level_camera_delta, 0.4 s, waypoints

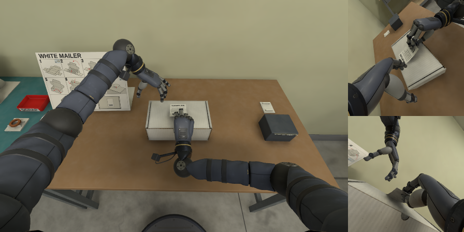R 20 542 428, 0 41 91, 1 -91 41, 0, tips 15 42 123, 23 52 125, 6 53 125, -10 43 56, -22 42 51. L -103 506 502, -18 98 0, -98 -18 0, 88, tips 15 5 124, 24 -98 125, 7 -98 125, -13 -111 120, -38 -123 85. Base. Head 0 52. Camera 1482, 0 79 62, 100 0 0

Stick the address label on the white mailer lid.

R500500500499501500500t500511496i498491496m500494496r501499500l501499501 L568535497500500500501t500500501i500500500m500500500r501500500l500500500 B500500500 E501499
